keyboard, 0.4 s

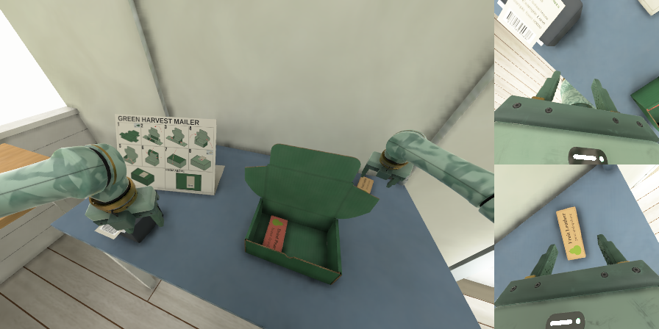R 495 441 456, 24 93 30, 77 1 -64, 76. L -256 378 227, -4 99 13, 97 0 25, 60. Base. Head 0 39. Camera 525, 0 63 78, 100 0 0

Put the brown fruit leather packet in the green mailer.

R> d4 f16 w21
